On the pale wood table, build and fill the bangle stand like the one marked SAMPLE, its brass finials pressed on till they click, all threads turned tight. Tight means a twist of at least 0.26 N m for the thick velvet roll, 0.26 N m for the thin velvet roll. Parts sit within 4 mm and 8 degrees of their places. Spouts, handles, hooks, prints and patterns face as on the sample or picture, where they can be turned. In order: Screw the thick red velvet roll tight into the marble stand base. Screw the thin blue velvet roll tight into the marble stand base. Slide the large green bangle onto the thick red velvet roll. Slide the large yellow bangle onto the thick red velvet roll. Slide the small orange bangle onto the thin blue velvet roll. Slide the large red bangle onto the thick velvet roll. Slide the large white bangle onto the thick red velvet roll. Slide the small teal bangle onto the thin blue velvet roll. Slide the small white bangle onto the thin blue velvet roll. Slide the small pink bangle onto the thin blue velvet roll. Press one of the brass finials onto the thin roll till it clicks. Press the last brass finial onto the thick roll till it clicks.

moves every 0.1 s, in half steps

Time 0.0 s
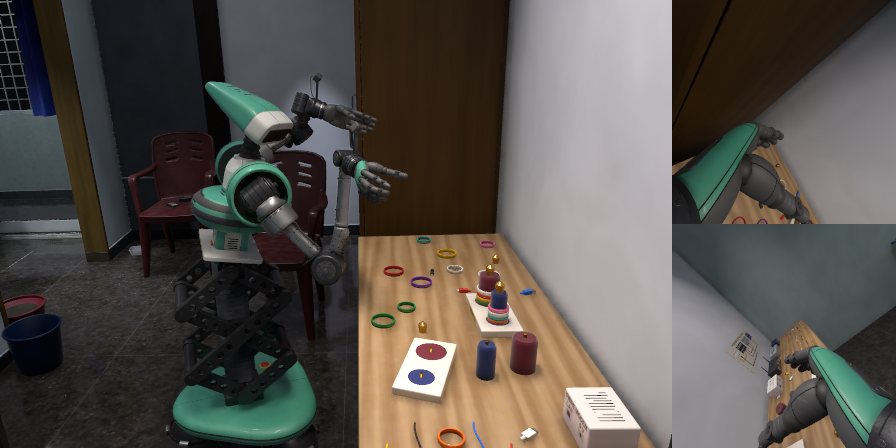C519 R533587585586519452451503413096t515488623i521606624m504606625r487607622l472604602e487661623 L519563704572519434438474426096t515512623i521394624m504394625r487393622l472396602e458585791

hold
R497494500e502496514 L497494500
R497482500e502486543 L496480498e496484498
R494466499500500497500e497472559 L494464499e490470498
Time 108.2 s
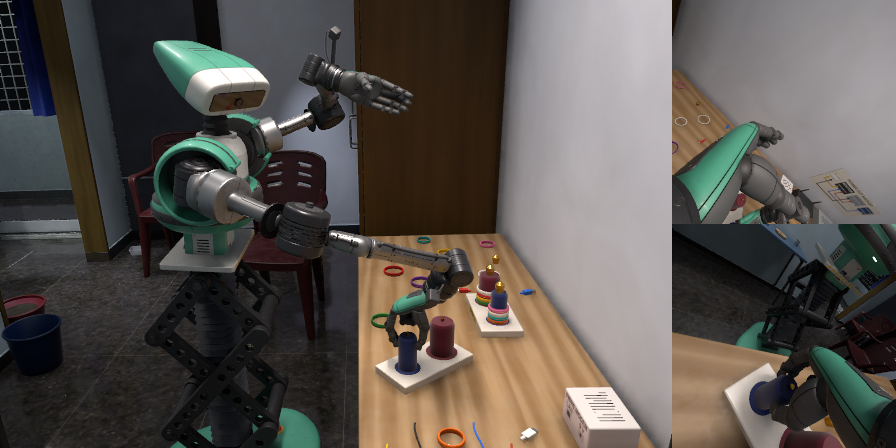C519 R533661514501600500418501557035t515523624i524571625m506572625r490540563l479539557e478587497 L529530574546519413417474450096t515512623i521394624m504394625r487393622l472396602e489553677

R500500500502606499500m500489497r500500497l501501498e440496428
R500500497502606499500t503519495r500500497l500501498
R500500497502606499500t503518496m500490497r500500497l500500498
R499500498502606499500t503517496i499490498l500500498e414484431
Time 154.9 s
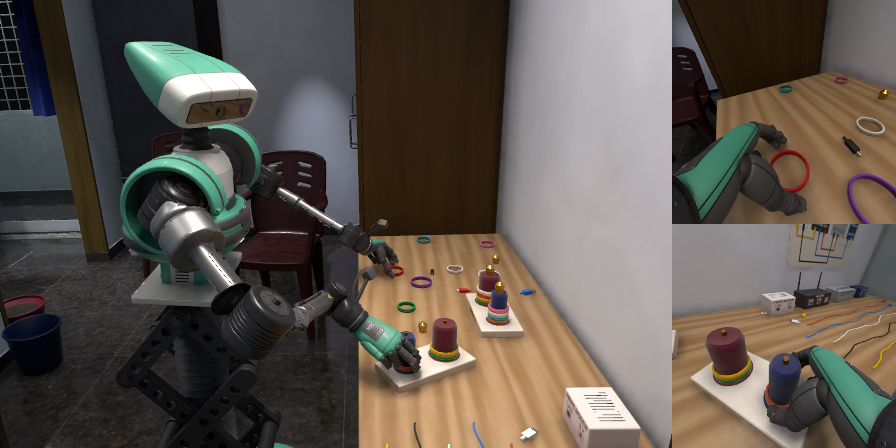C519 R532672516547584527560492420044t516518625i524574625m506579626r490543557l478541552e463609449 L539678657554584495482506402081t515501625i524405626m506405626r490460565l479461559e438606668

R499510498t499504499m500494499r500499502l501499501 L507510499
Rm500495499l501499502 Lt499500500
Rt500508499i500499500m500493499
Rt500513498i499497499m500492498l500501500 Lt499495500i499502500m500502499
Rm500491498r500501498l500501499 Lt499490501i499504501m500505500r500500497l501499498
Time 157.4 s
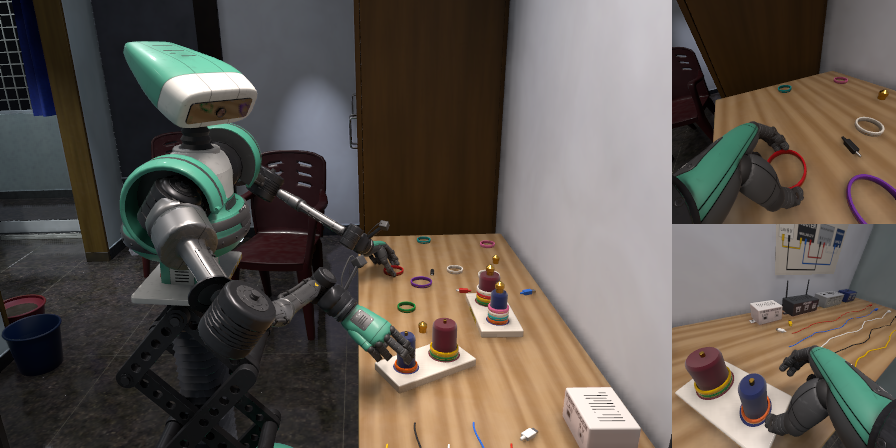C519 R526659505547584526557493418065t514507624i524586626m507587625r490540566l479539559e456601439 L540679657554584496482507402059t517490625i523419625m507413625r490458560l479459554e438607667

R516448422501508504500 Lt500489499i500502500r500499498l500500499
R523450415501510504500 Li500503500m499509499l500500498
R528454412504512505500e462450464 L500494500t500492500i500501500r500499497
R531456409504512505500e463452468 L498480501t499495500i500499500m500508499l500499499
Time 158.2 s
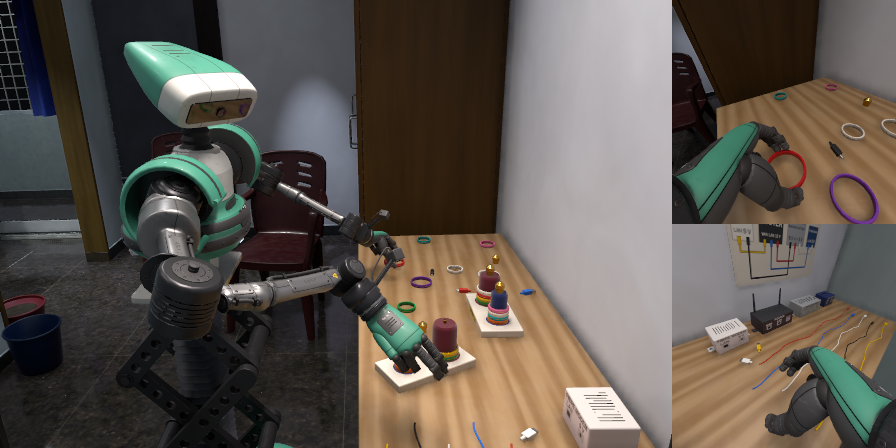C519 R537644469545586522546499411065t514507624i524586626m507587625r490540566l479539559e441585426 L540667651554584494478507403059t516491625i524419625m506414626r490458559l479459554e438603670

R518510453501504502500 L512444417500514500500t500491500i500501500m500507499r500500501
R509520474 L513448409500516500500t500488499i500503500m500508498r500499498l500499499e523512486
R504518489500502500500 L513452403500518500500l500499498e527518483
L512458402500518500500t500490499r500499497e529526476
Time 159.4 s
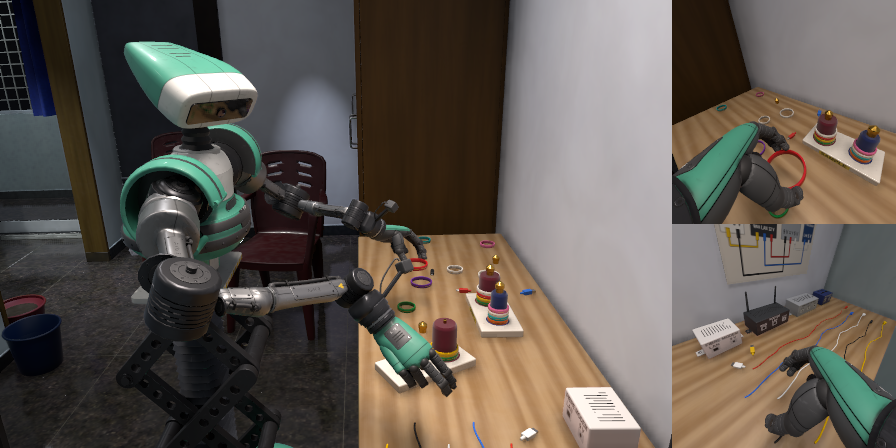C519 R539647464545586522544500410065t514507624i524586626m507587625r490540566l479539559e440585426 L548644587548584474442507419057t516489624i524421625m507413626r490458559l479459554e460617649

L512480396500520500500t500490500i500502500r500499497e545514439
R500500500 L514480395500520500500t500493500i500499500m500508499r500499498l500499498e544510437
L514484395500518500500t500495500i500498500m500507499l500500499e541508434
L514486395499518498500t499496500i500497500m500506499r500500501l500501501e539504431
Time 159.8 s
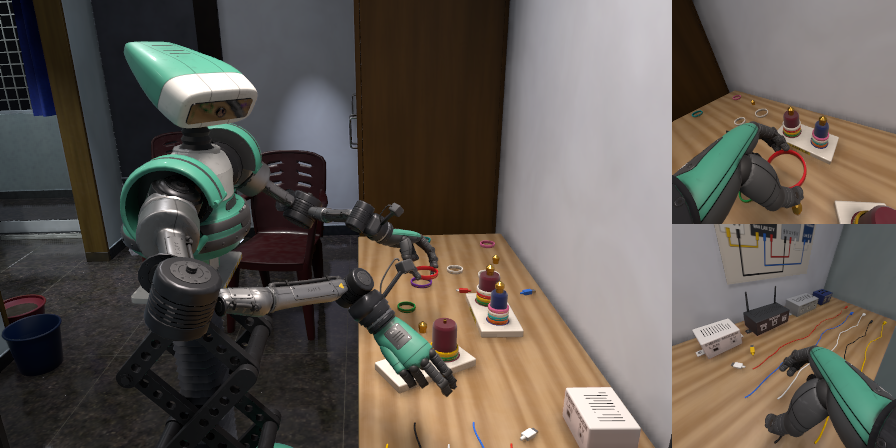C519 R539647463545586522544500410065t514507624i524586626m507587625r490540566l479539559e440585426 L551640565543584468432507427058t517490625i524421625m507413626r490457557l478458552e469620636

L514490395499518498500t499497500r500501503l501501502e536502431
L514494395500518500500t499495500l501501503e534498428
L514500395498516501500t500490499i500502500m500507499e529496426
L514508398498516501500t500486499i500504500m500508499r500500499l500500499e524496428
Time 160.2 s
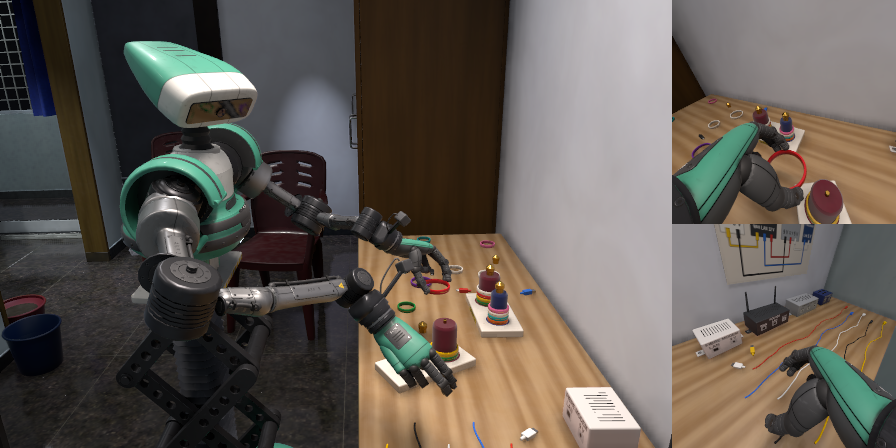C519 R539647463545586522544500410065t514507624i524586626m507587625r490540566l479539559e440585426 L554639542538584462423506436058t517490625i524420625m506414625r490458560l479460554e476619620

L511520410499514498500m500509499r500499498e514498436
L508530428499512498500t500489499i500501500r500499497l500499498e507500450
L506534451499508498500t500493500i500499500m500508499l500499498
L504534476500504500500t500495500i500498500m500507499l500499499
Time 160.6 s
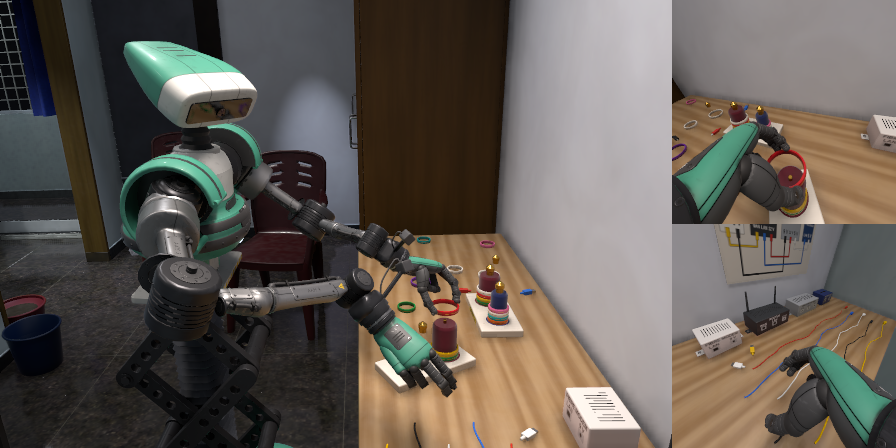C519 R539647463545586522544500410065t514507624i524586626m507587625r490540566l479539559e440585426 L556646528536584460419507442057t517489625i524422625m507413625r490457557l478459552e479619609

L501524492500502500500t499496500i500497500r500500501l501500501
L500512500t499496500m500506500r500501503l501501502
Ll501501503
Lt499491499i500501500m500507499
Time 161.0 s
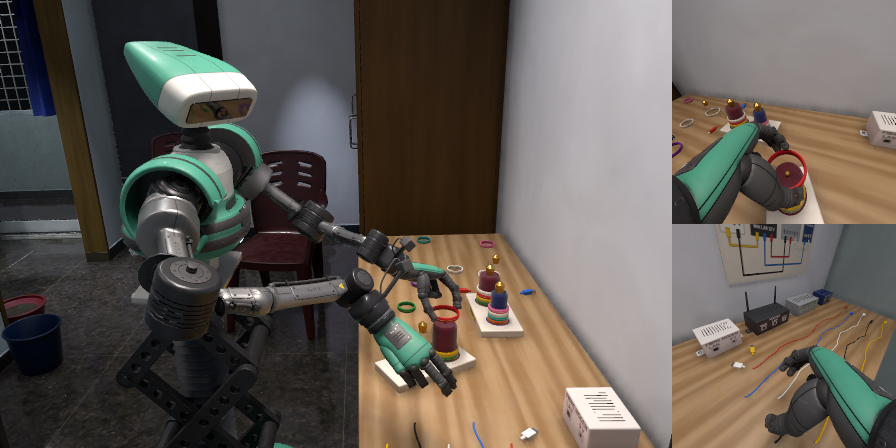C519 R539647464545586522544500410065t514507624i524586626m507587625r490540566l479539559e440585426 L556648528536584459418507443059t517491625i524419625m506414626r490458560l479460554e478620608

Lt500487499i500504500m500509499r500500499l500500499
L500504500t500486499r500499498
L502512499t500489499r500499497
L502520499t500492500i500499500m500508499l500499498
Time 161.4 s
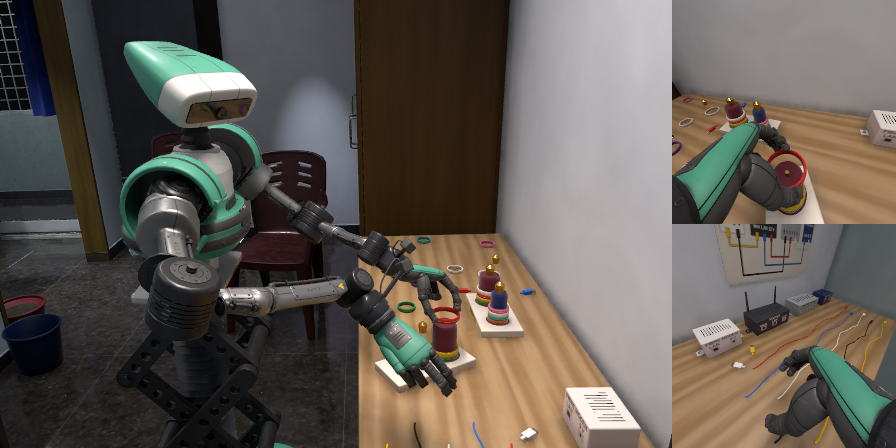C519 R539647463545586522544500410065t514507624i524586626m507587625r490540566l479539559e440585426 L556650528536584459418507443057t517489625i524422625m507413626r490458558l478459553e478620608

L500526497t500494500i500498500m500507499l500499499
L499536498t499496500i500497500m500506499r500500501l500500501
L500544500t499496500r500501502l501501502
L498548501t499497500i500498500m500505499r500501503l501501503
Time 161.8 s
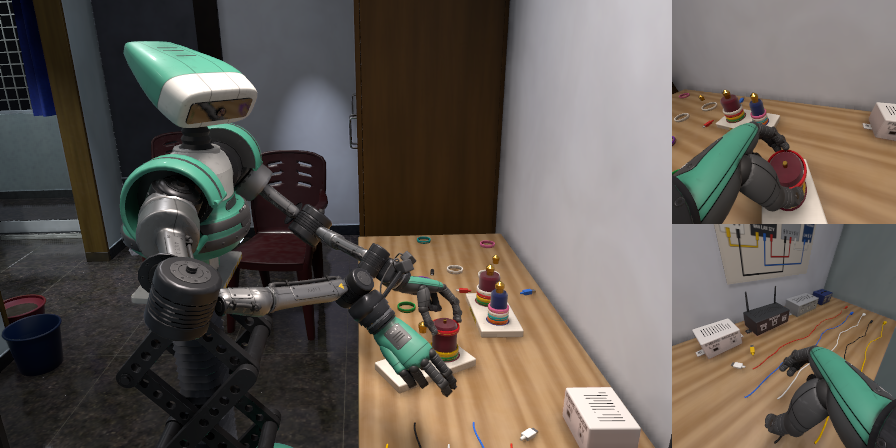C519 R539647463545586522544500410065t514507624i524586626m507587625r490540566l479539559e440585426 L557658527536584459418507443059t517491625i524419625m506414626r490458558l479460553e476622607

L500546500t499493499i500501500m500506499e494506499
L500540500t500488499i500503500m500508499r499500500l500500501
L501532502t500486499i499504500r499499498l500499498
L497524500t500488499
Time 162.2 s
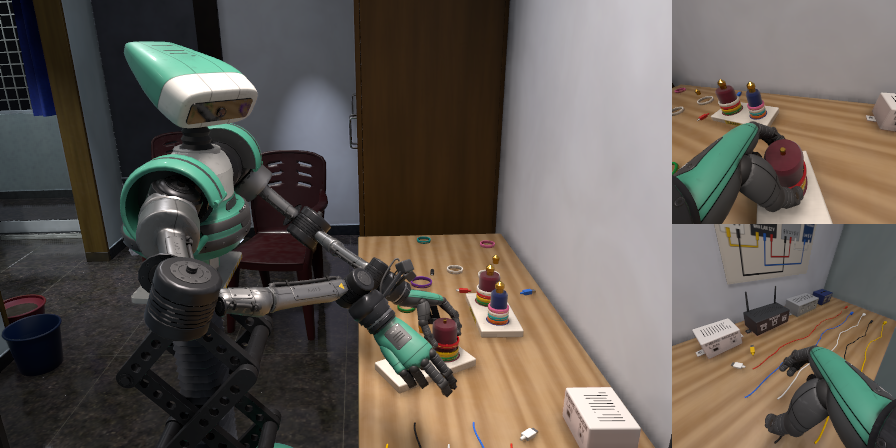C519 R539647463545586522544500410065t514507624i524586626m507587625r490540566l479539559e440585426 L557666527536584459418507443058t517490625i524421626m506414625r490458559l478459554e475624606

L498518501t500491500i500501500r500499497
L498512501t500494500i500499500m500507499r500500499l500500499
Lt499495500m500506499
Lt499496500i500499500r500501502l501501501
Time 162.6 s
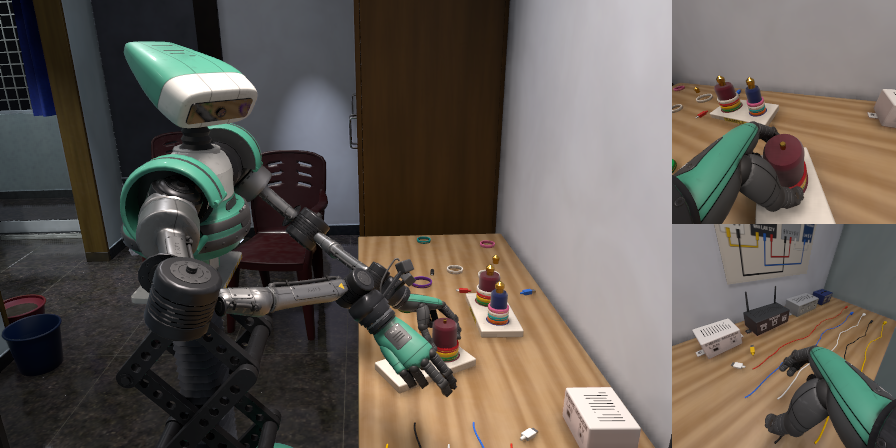C519 R539647463545586522544500410065t514507624i524586626m507587625r490540566l479539559e440585426 L556668527536584459418507443059t517490625i524419626m507414625r490458558l478459552e474624606

Lt499494500i500501500l501501502
Lt500491499m500507499l501500501
Lt500495500m500503500r500499500
Lt501500500i499500500m500500501r500500499l500500499
Lt500501500i500499500m500499500
Lt500502500i500498500m500499500r500500499l500500499
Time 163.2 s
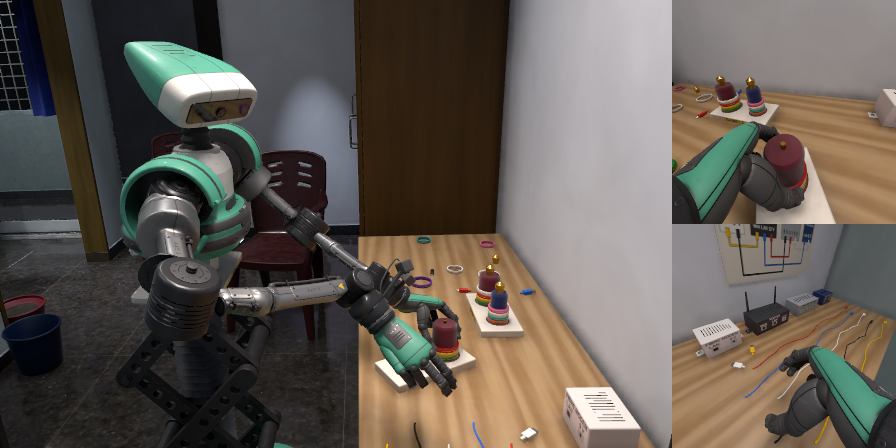C519 R539647463545586522544500410065t514507624i524586626m507587625r490540566l479539559e440585426 L556668527536584459418507443061t517491625i523419626m507412626r490458558l478460553e474624606

Lt500503500i500497500m500498499
Lt500503500i500496500m500497500
Lt499508500i500489500m500492500r500500502l500500502
Lt499508500i500489500r500501504l501502503
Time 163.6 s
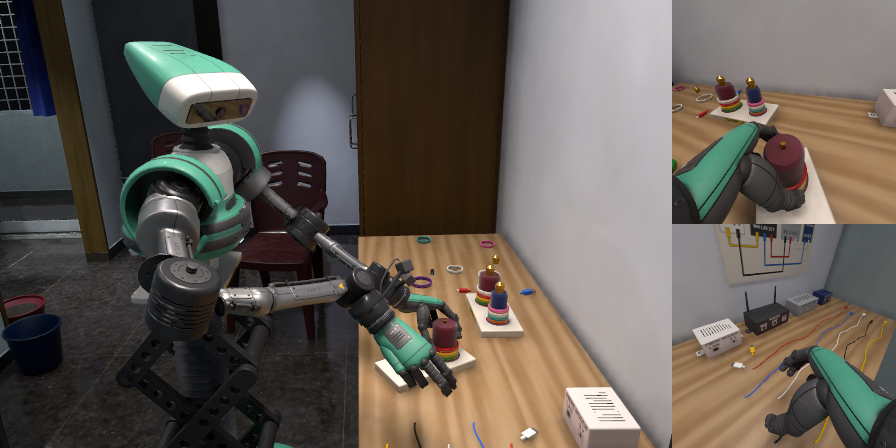C519 R539647463545586522544500410065t514507624i524586626m507587625r490540566l479539559e440585426 L556668527536584459418507443069t517495625i524413626m507409625r490458558l478459553e474624606

Lt498506500m500497500l501501505
Lr500500504
L498492504r500499503l500500503
L492480512r500500502
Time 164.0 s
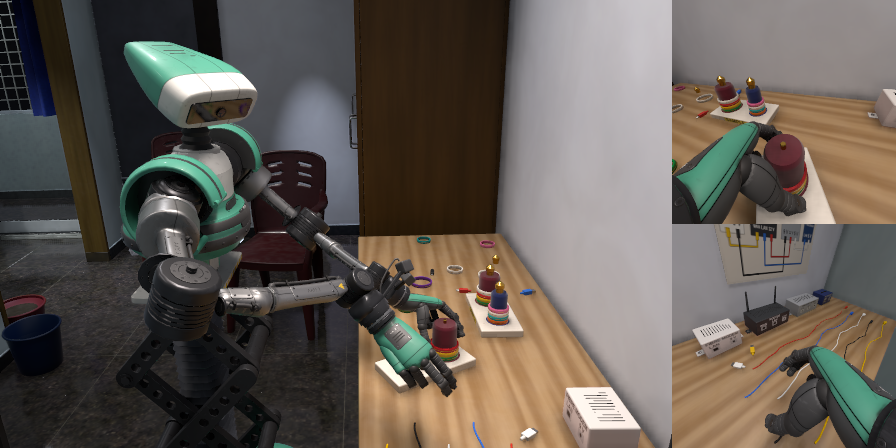C519 R539647463545586522544500410065t514507624i524586626m507587625r490540566l479539559e440585426 L556667528536584459418507443081t515501625i524405626m507405625r490459563l479461558e474624606

L484466524r500500502l500500502
L476454533
L480450545500498500500r500501501e500494552
L491454557500496500500r500501501e499490555
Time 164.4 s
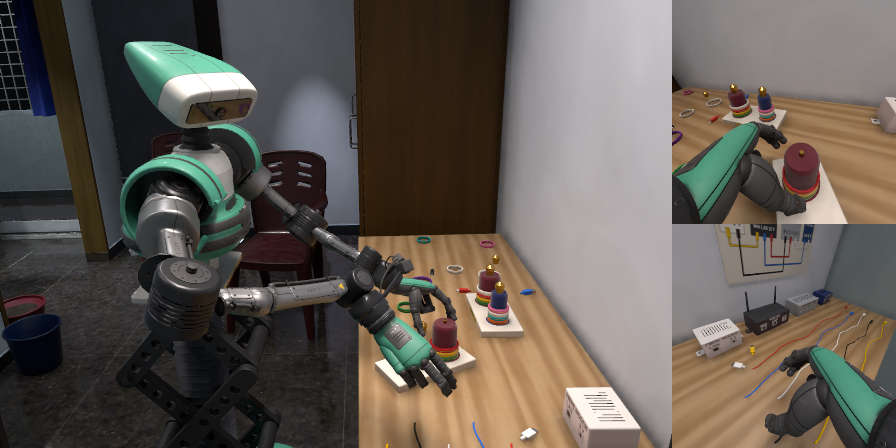C519 R539647463545586522544500410065t514507624i524586626m507587625r490540566l479539559e440585426 L552659534536584460419507442081t515501625i524405626m507405625r490459565l478461560e473624615

L507462575500492500500e496488558
L522470589500490500500e492488562
L534480600499488498500e489486561
L539486603499488498500e489484559
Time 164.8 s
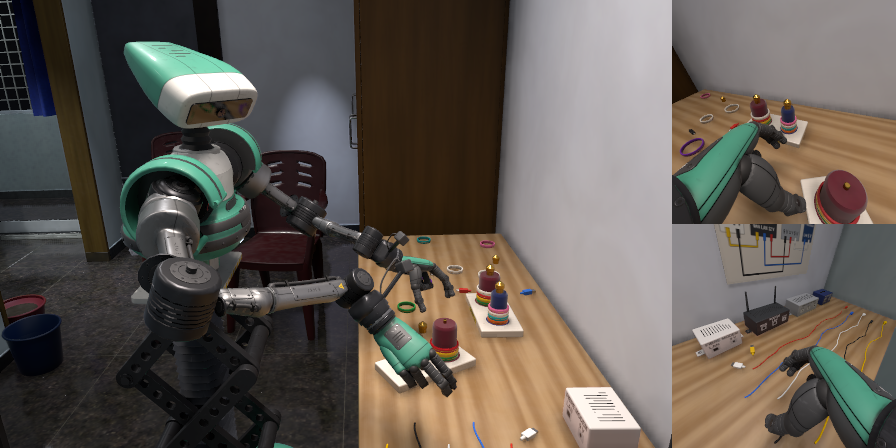C519 R539647463545586522544500410065t514507624i524586626m507587625r490540566l479539559e440585426 L556652552539584462423507437081t515501625i524405626m507405625r490460566l478461560e472622627

L542490603498486501500e488482551
L545494601500486500500e490484545
L546498599499486498500e491484539
L549502600499486498500e493484535
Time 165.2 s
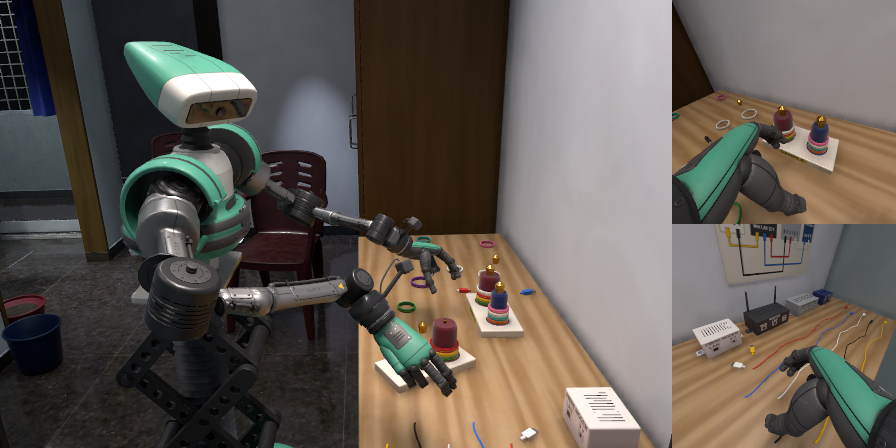C519 R539647463545586522544500410065t514507624i524586626m507587625r490540566l479539559e440585426 L565651574543583465429507430081t515501625i524405626m507405625r490460566l478461560e470618637

L549500600499484498500e495482528
L549502600499484498500e498484523
L551504598500484497500e500486518
L551506598502484499500
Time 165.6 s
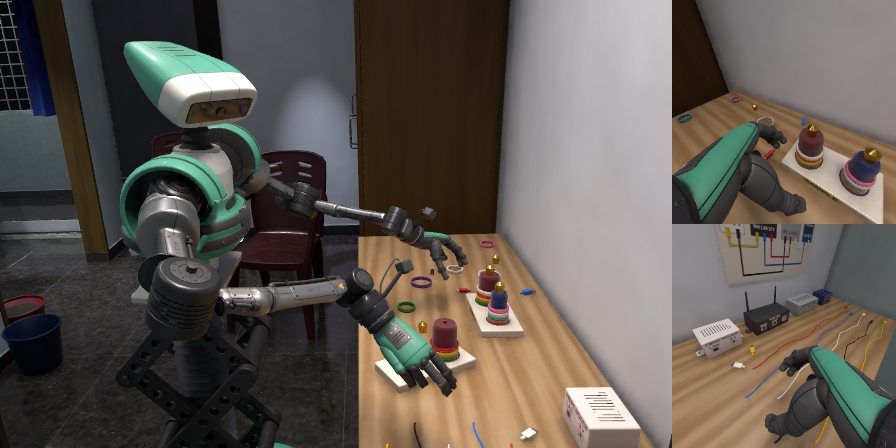C519 R539647464545586522544500410065t514507624i524586626m507587625r490540566l479539559e440585426 L576652595548582469438507422081t515501625i524405626m507405625r490460566l479461560e469615642

L552506597500484500500
L552506597499486498500
L552510597499486498500
L552510597500486497500e518482493
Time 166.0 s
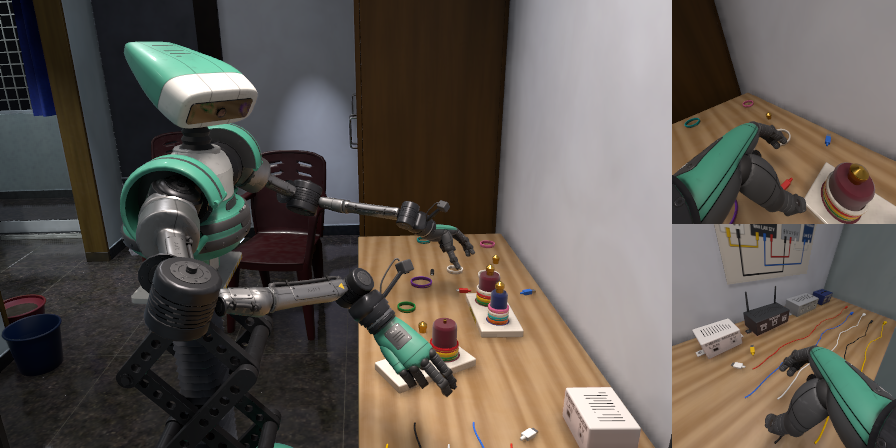C519 R539647464545586522544500410065t514507624i524586626m507587625r490540566l479539559e440585426 L587653616551582474446507416081t515501625i524405626m507405625r490460566l479461560e471612643

L551512595500486497500
L551512595500486497500
L546516587500488500500
L542514575500490500500
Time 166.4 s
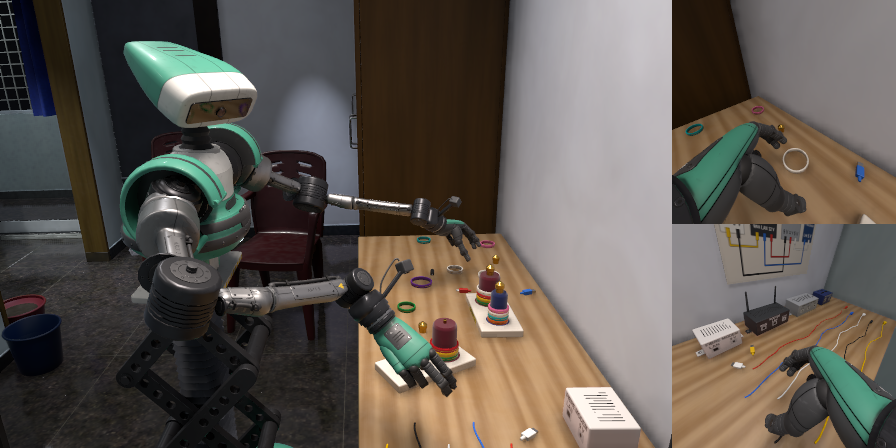C519 R539647464545586522544500410065t514507624i524586626m507587625r490540566l479539559e440585426 L598656636554582478454506411081t515501625i524405626m507405625r490460566l479461560e477609638

L532514557
L519512539502496499500
L511508522502496499500
hold
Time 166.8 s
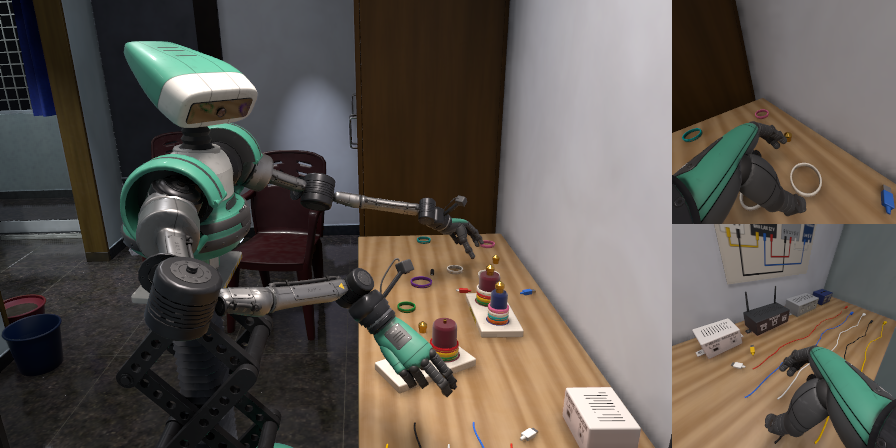C519 R539647464545586522544500410065t514507624i524586626m507587625r490540566l479539559e440585426 L603659646554581480457507410081t515501625i524405626m507405625r490460566l479461560e482605633

hold
hold
hold
R500498500 L500498500
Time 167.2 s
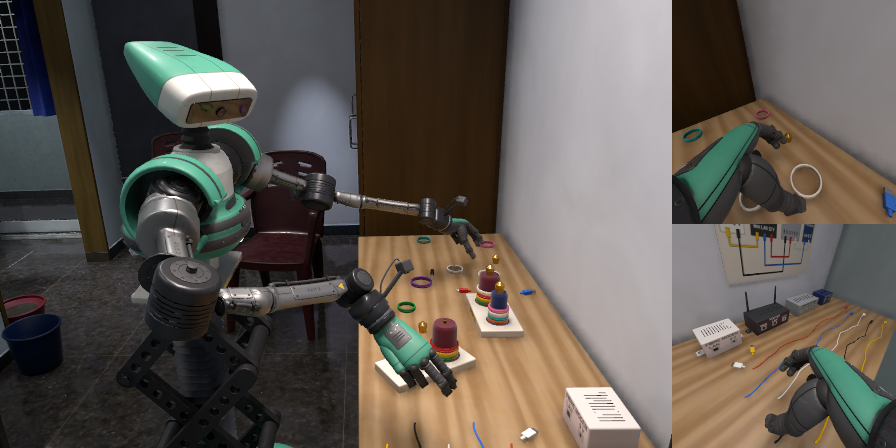C519 R539647464545586522544500410065t514507624i524586626m507587625r490540566l479539559e440585426 L603659646555581481458507410081t515501625i524405626m507405625r490460566l479461560e482605632

Re499504498 Le499506511
Re500510497 Le497514518
R500498500e499516496 Le495524522
Re496518495 L501494502e495526522
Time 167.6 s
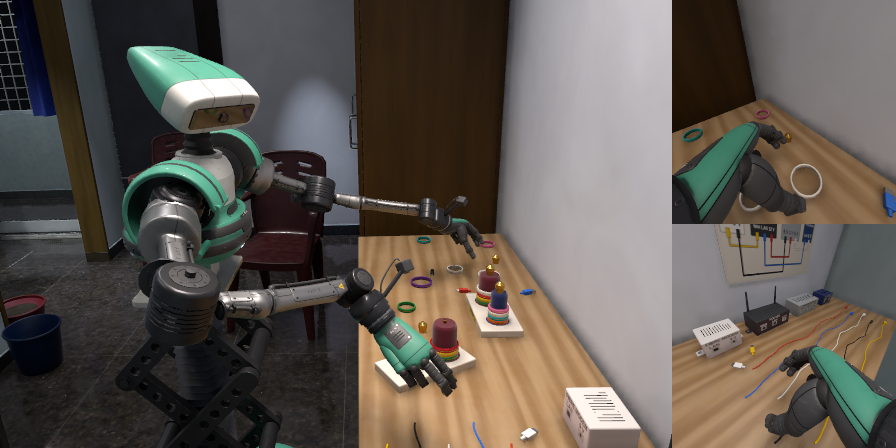C519 R539647463545586522544500410065t514507624i524586626m507587625r490540566l479539559e440586425 L603659646555582481458507410081t515501625i524405626m507405625r490460566l479461560e482608635

Re496522495 Le495530525
Re498524494 L500496500e496532527
Re498528494 Le496536527
Re498530494 Le499536527
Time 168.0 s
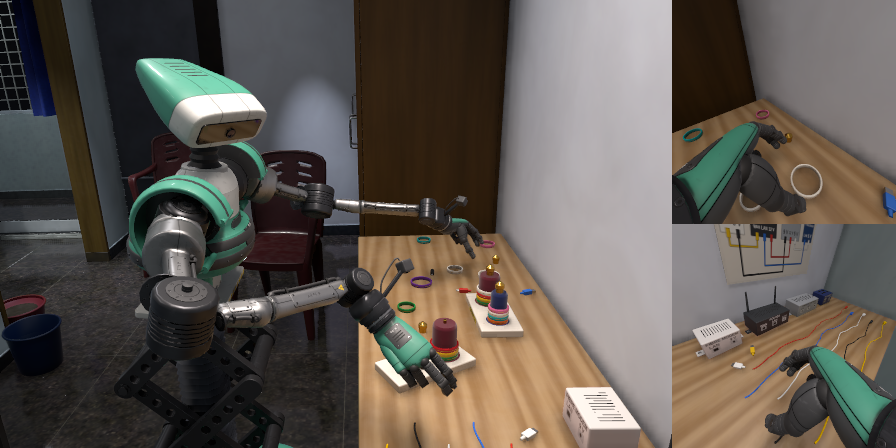C519 R539647463545586522544500410065t514507624i524586626m507587625r490540566l479539559e440592424 L603659646555581481458507410081t515501625i524405626m507405625r490460566l479461560e481615640

Re498532494 Le499538527
Re498534494 Le501540526
Re499534496 Le501540523
Re501534494 Le502538522
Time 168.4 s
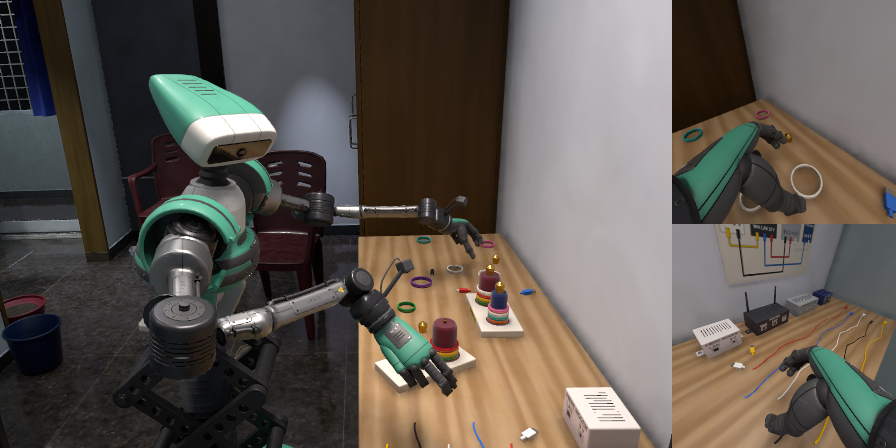C519 R539647463545586522544499410065t514507624i524586626m507587625r490540566l479539559e439599423 L603659646555581481458507410081t515501625i524405626m507405625r490460566l479461560e481623645

Re502534496 Le504538520
Re502536496 L500498500e505538519
Re502534496 Le506534516
Re503530497 L500498500e506530513
